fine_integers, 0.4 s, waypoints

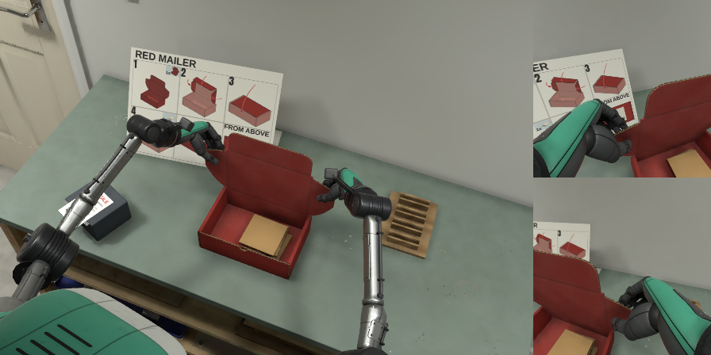R 723 -145 183, 2 57 -82, 100 -1 1, 14, tips 15 33 125, 21 61 126, 4 63 126, -13 62 122, -28 64 110. L 729 138 181, 2 -56 -83, -100 -3 -1, 13, tips 15 -33 125, 21 -60 126, 4 -62 125, -12 -63 122, -27 -65 109. Base. Camera -111 -311 1280, 59 22 -78, 38 -93 3
72294,-14463,18330,-18863,-18697,-6113,1361,1541,3324,12475,2058,6109,12571,413,6261,12577,-1269,6247,12157,-2784,6365,10966,72915,13798,18137,19131,-18620,5937,1283,1481,-3327,12483,2099,-6049,12572,392,-6171,12523,-1241,-6252,12168,-2735,-6481,10909,0,0,0

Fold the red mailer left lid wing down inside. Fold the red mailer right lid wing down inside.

72290,-14460,18336,-18861,-18700,-6112,0,1548,4187,12431,2060,5553,12543,413,5339,12544,-1270,5460,12161,-2790,5545,10923,72901,13811,18177,19130,-18620,5938,0,1481,-3892,12449,2101,-5124,12536,393,-5396,12525,-1242,-5466,12172,-2738,-5703,10910,-1,-2,-1
